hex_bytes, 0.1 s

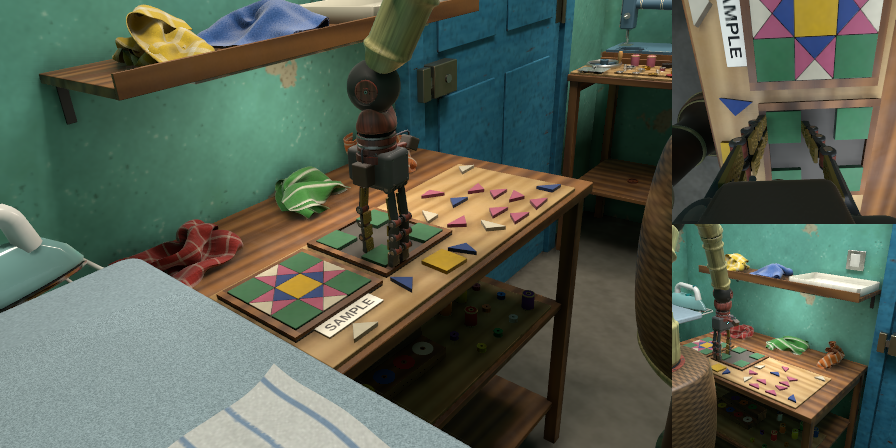R 40 473 891, 0 100 0, -72 0 69, 54. Camera 1273, -4 43 90, 100 9 0

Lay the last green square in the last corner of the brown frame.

8068007FE80080080082B
